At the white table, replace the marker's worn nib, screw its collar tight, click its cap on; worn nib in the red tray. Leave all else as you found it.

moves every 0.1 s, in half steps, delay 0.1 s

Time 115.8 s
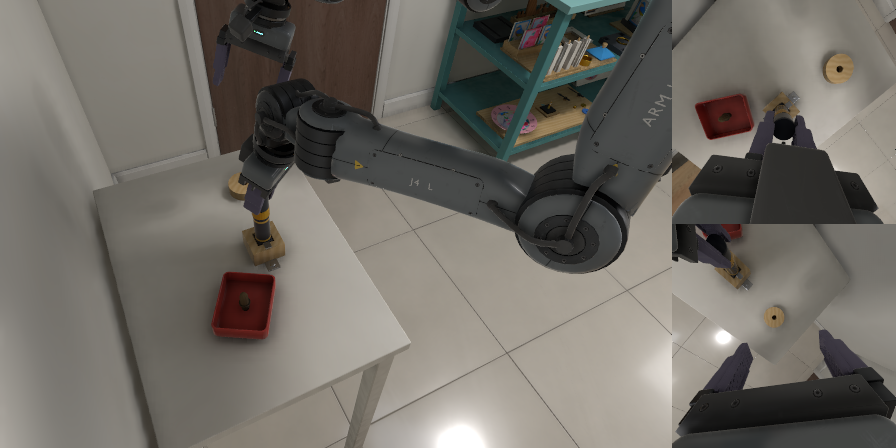C550 R470623425473596489405475516094e567585466 L477647385474596513542500591028e566584329

hold
hold
hold
L500498500500500500540
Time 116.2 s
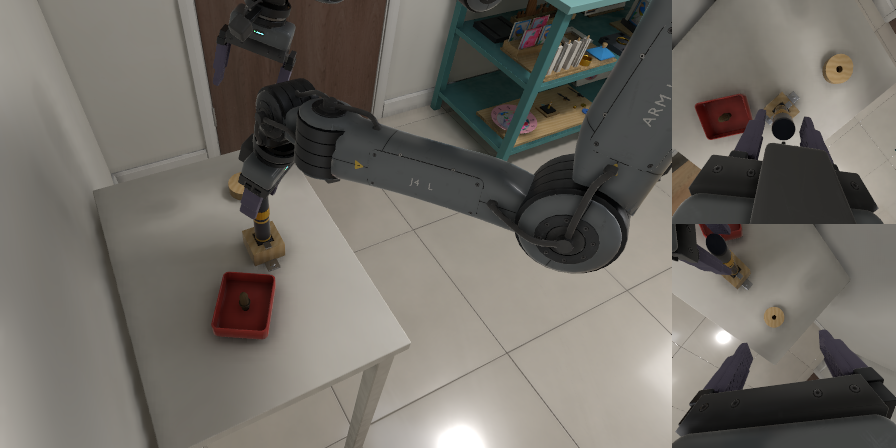C550 R470623426473596489405475516094e567585466 L477647385474596513542500591050e566584329

L504482497498500499540
L511462494498500499530
L518442486
L523428475
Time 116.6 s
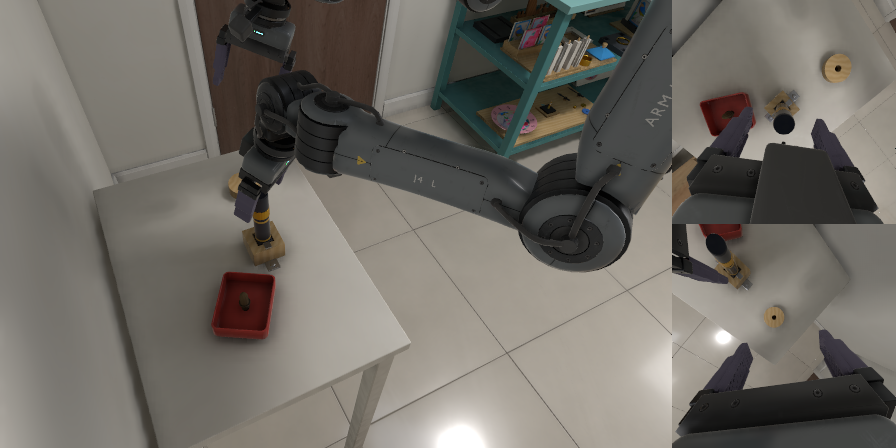C550 R470623426473596489405475516094e567585466 L479641384474596512542500591094e570585331

L524432458
L524444440
L523458438
L518468447
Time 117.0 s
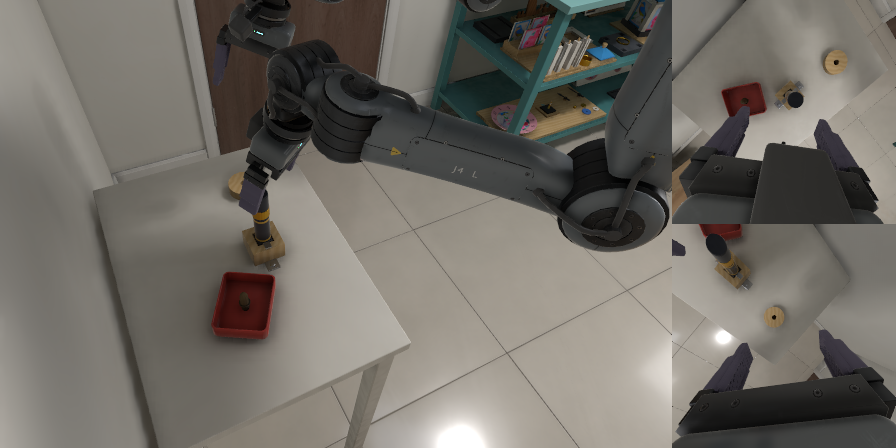C550 R470623425473596489405475516094e567585466 L484627373474596512542500591094e583585341

L512476461
L507484477
L503494488
L502498496
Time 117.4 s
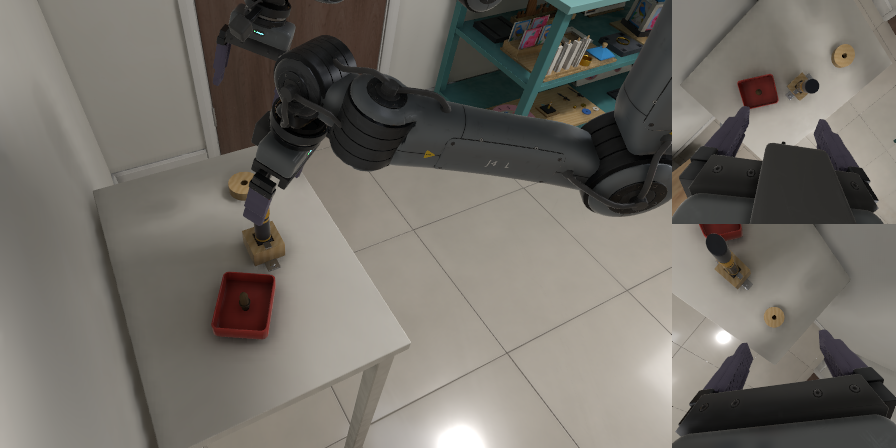C550 R470623426473596489405475516094e567585466 L486622366474596512542500591094e586584349

hold
hold
hold
hold
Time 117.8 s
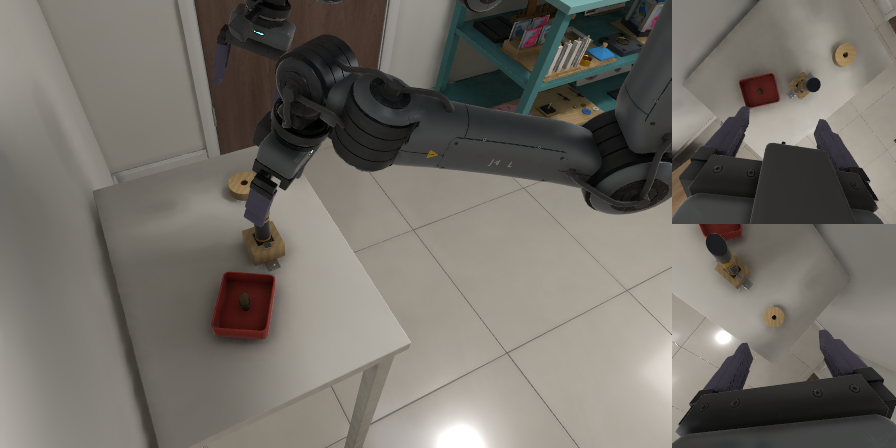C550 R470623425473596489405475516094e567585466 L487622366474596512542500591094e586584348

hold
hold
hold
hold
